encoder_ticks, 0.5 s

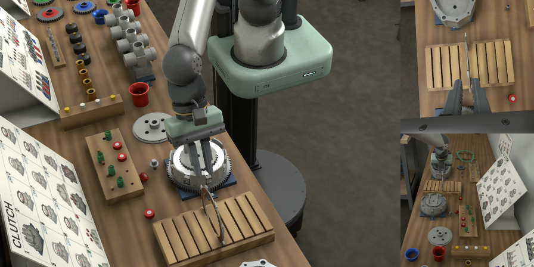R joints 49 27 9 95 16 42 -52, 518 -353 172, 38 1 -93, 0 -100 -1, 14. Torso joints 484. Base. Camera 1284 -608 1024, -69 23 -68, 36 93 -5
2607,2353,2155,3134,2228,2531,1459,14,484,0,0,2048

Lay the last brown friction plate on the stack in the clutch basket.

2599,2373,2154,3124,2225,2516,1465,14,484,0,0,2048
